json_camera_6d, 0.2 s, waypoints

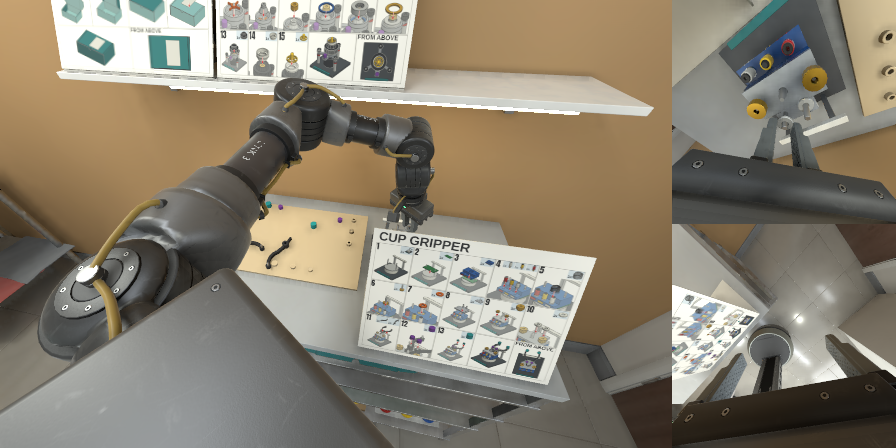R 538 143 230, 0 72 69, 72 48 -50, 110. L 218 4 730, 21 59 78, -59 -56 58, 20. Base. Head 44 44. Camera 638, 0 -72 -70
{"right": {"position": [0.538, 0.143, 0.230], "rotation": [0.689, -0.504, 0.521, 0.725, 0.479, -0.495], "gripper": 0.110}, "left": {"position": [0.218, 0.004, 0.730], "rotation": [-0.784, 0.577, -0.229, -0.585, -0.565, 0.582], "gripper": 0.020}, "base": [0.000, 0.000, 0.000], "head": [0.759, 0.769]}

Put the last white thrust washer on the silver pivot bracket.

{"right": {"position": [0.538, 0.143, 0.230], "rotation": [0.689, -0.504, 0.521, 0.725, 0.479, -0.495], "gripper": 0.110}, "left": {"position": [0.218, 0.007, 0.734], "rotation": [-0.784, 0.577, -0.229, -0.585, -0.565, 0.582], "gripper": 0.000}, "base": [0.000, 0.000, 0.000], "head": [0.759, 0.769]}
